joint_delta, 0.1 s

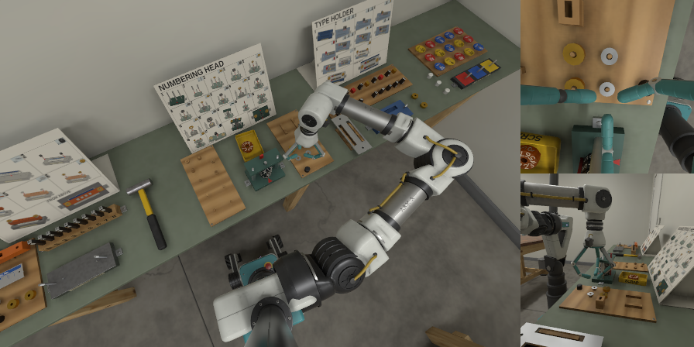R joints 132 70 -120 112 -79 90 56, 455 -315 41, 0 0 -100, -95 31 0, 29, tips 0 -21 168, 18 10 167, -18 10 167. Torso joints 251. Camera 142 -29 868, 34 -12 -93, -35 -94 0

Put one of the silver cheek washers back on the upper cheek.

R467506491510473464506502t500499500i501501500m499501500
